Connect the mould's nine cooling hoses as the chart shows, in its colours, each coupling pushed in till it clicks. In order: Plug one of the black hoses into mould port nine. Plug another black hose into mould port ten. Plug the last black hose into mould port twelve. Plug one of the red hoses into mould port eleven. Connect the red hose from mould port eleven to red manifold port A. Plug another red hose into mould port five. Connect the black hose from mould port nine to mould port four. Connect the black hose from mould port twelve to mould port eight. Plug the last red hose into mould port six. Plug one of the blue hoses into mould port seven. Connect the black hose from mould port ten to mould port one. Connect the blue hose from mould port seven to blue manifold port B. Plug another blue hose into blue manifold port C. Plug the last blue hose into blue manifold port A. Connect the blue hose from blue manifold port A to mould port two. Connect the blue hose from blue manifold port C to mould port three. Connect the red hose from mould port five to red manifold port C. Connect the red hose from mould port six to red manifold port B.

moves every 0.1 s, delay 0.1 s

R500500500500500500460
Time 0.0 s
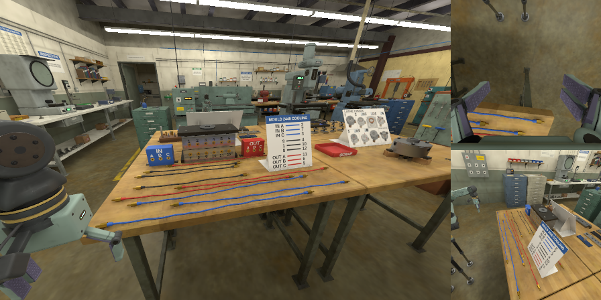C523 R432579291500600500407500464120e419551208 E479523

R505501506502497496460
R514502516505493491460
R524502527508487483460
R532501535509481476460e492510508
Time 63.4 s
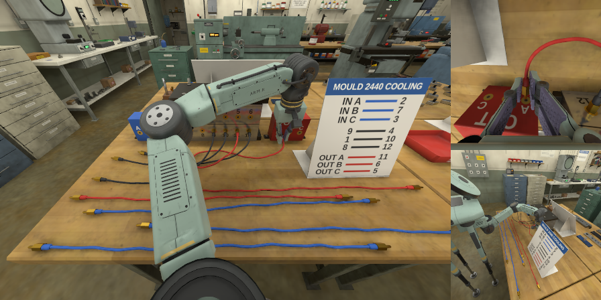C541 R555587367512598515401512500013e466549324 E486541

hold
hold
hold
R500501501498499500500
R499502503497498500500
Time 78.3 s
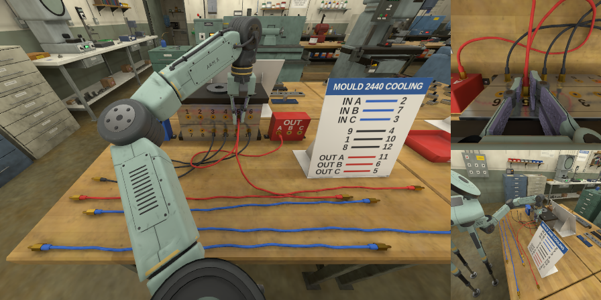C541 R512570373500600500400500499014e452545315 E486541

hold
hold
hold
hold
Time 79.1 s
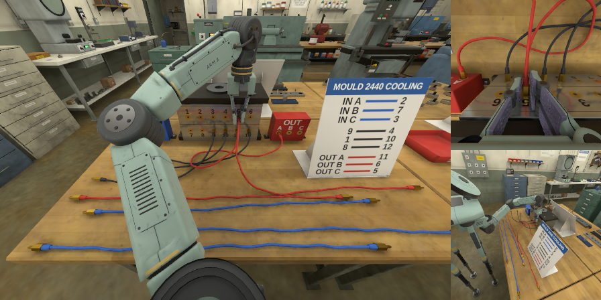C541 R512570373500600500400500499014e452545315 E486541

R500499498499500500512
hold
hold
hold
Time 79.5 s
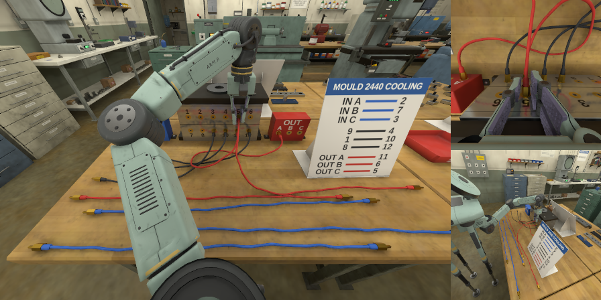C541 R512569373500600499400500499021e452545316 E486541

hold
R500495495
R499486487e497490493
R493479478500497500500
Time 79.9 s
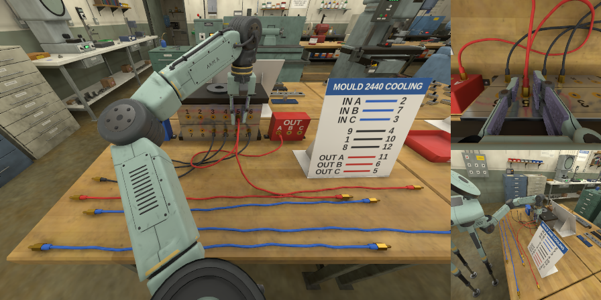C541 R512569372500600499400500499026e452544315 E486541

R482476471500494500500
R469485471500490500500
R458497477500485500500e465499470
R452506482499483500500e464503468
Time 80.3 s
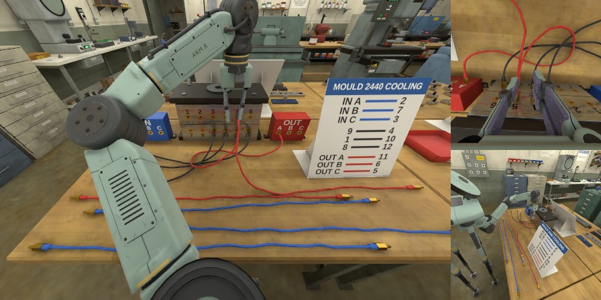C541 R504560361500600500400500490026e444540307 E486541

R450509483499483500500e466507468
R450510484499482500500e468509467
R451509484499482500500e471505464
R451509484500483500500e476495457
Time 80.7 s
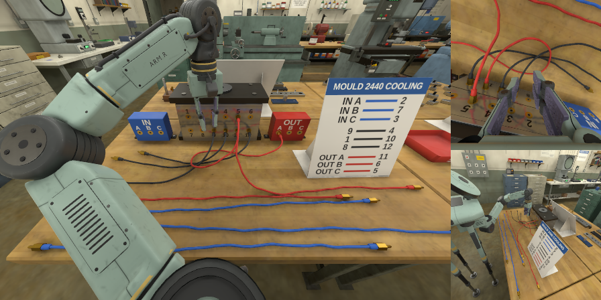C541 R483564353500600500406500465026e429542293 E486541

R450510484500483500500e479495456
R449510483499482500500e481501460
R451509484499483500500
R450509484500483501500
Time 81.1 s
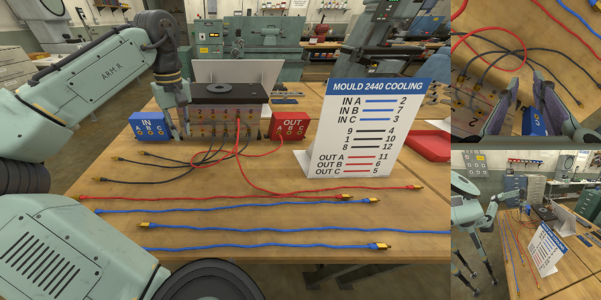C541 R462568346501600500418500442026e419542275 E486541

R451509484500483501500
R451509484500482500500e489508468
R451510484500482500500e493502467
R450510484500483501500e498492465
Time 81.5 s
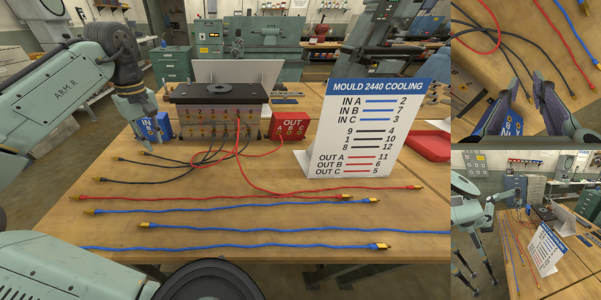C541 R441572339501600500436501423026e413547261 E486541

R451509484500483501500e500492469
R450509484500482500500e498500474
R449510484500482500500e497505479
R451511484500483501500e497507482
